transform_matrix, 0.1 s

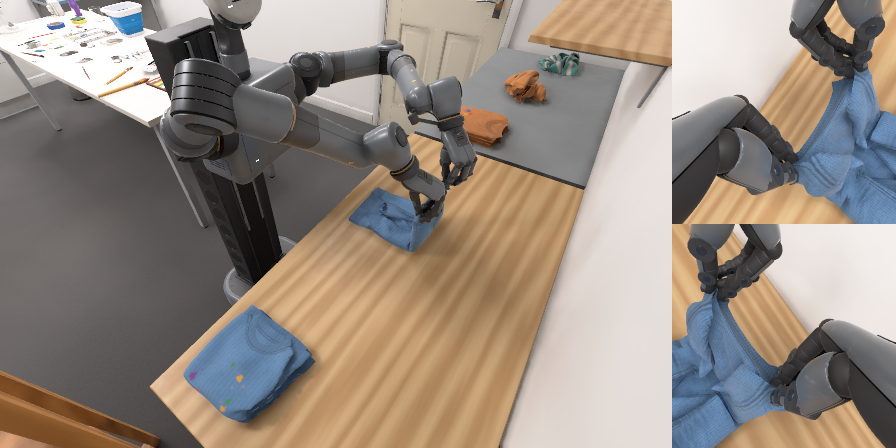R 582 12 157, 0 -1 -100, 94 35 -1, 0, tips 16 39 124, 24 51 125, 6 51 126, -13 48 121. L 599 155 159, 0 1 -100, -84 54 1, 0, tips 16 -37 125, 24 -52 125, 6 -51 126, -13 -48 121. Camera 719 -583 733, -38 57 -73, 85 53 -3
right matrix: -0.345 0.939 -0.004 0.582 0.939 0.345 -0.007 0.012 -0.005 -0.006 -1.000 0.157; gripper: 0.000; thumb: 0.016 0.039 0.124; index: 0.024 0.051 0.125; middle: 0.006 0.051 0.126; ring: -0.013 0.048 0.121
left matrix: -0.544 -0.839 -0.001 0.599 -0.839 0.544 0.011 0.155 -0.009 0.007 -1.000 0.159; gripper: 0.000; thumb: 0.016 -0.037 0.125; index: 0.024 -0.052 0.125; middle: 0.006 -0.051 0.126; ring: -0.013 -0.048 0.121

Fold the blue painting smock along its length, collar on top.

right matrix: -0.353 0.936 -0.007 0.559 0.936 0.353 -0.008 0.014 -0.005 -0.009 -1.000 0.160; thumb: 0.023 0.077 0.103; index: 0.022 0.028 0.113; middle: 0.006 0.036 0.118; ring: -0.012 0.047 0.121
left matrix: -0.558 -0.830 -0.009 0.576 -0.830 0.558 0.008 0.158 -0.002 0.012 -1.000 0.164; thumb: 0.022 -0.078 0.102; index: 0.022 -0.027 0.113; middle: 0.006 -0.036 0.117
